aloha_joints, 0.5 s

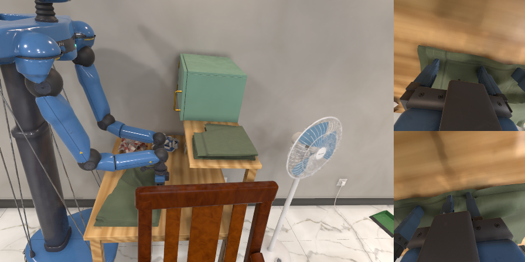R joints -16 12 79 0 -91 16, 491 -94 19, 1 0 -100, 1 -100 0, 32. L joints -21 11 80 0 -91 21, 476 67 19, 0 0 -100, 1 -100 0, 94. Torso joints 707. Base. Camera 496 -1095 932, 14 87 -47, 99 -10 10
[-0.361, 0.192, 1.400, -0.003, -1.592, 0.373, 1.00, -0.287, 0.206, 1.382, -0.001, -1.584, 0.280, 0.34, 0.707, 0.000, 0.000, 0.000]

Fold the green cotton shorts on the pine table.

[-0.362, 0.170, 1.485, 0.000, -1.653, 0.374, 0.92, -0.290, 0.205, 1.439, 0.002, -1.645, 0.103, 0.38, 0.707, 0.000, 0.000, 0.000]
